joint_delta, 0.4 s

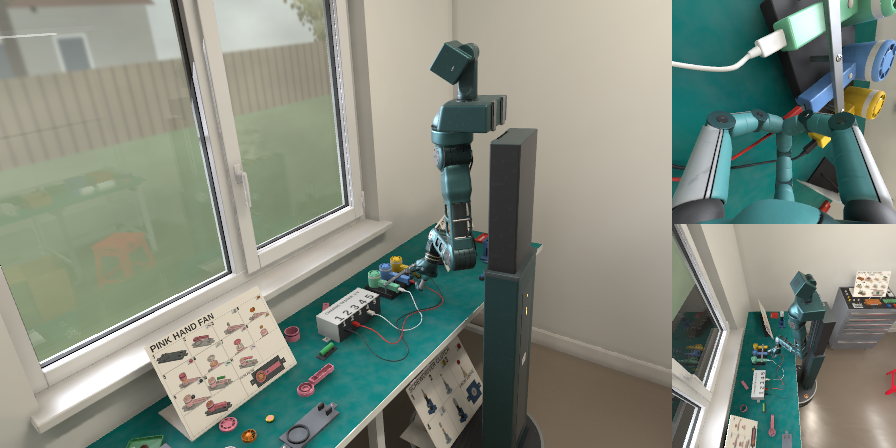R joints 51 -19 109 22 -99 4, 293 -132 806, 54 -21 -82, 35 -82 45, 0, tips 0 -9 137, 5 3 135, -9 5 137. Torso joints 764. Base. Camera -493 1473 1803, 55 -75 -37, -83 -55 -10

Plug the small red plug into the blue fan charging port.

R495509489501504504499t500511492i490494491m514492489 B500500500
